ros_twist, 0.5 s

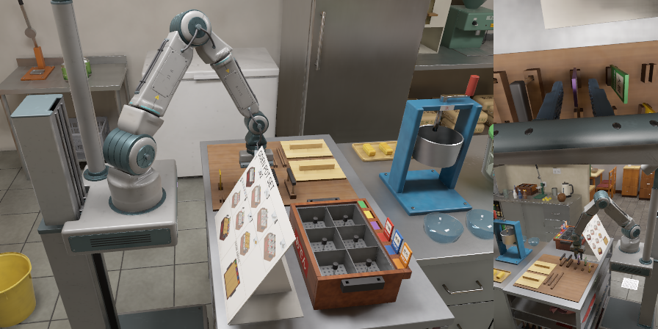R 440 138 68, 0 -14 -99, -100 2 0, 34. Base. Camera 228 -1004 859, 13 84 -52, 99 -15 1

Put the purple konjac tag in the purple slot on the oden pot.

twist: {linear: {x: 0.000, y: 0.001, z: 0.010}, angular: {x: 0.00, y: 0.00, z: 0.00}}
gripper: {position: 0.000}
cmd_vel: {linear: {x: 0.000, y: 0.000}, angular: {z: 0.000}}
